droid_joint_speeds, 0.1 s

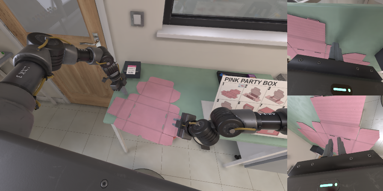R joints 72 30 -112 125 -31 -55 61, 439 -72 922, 47 40 -79, -87 5 -49, 15. L joints 84 32 -120 71 -45 21 39, 588 263 885, -3 -34 -94, 100 -10 0, 0. Torso joints 844. Base. Camera 123 17 1532, 58 15 -80, 25 -97 0

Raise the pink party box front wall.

[-1.01, 0.21, 0.21, 0.14, 2.04, -0.11, -2.58, 0.80, -0.01, -0.02, -0.01, -0.04, 0.00, 0.02, -0.01, 1.00, 0.001, 0.000, 0.000, 0.00]
